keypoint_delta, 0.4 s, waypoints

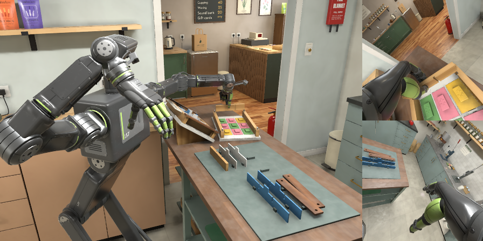R -91 290 695, 0 100 0, 92 0 -40, 96, tips 15 -12 123, 21 106 124, 4 106 125, -13 107 122, -28 104 102. L 290 581 1743, 5 100 3, 2 3 -100, 7, tips 15 -36 124, 23 -58 125, 7 -57 125, -10 -43 56, -22 -41 51. Base. Camera 687, -1 36 93, 100 3 0

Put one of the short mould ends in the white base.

Rt500500500 L498509502504500506504501493t502479492i498511496m499512494r500500500l500500500 B500500500
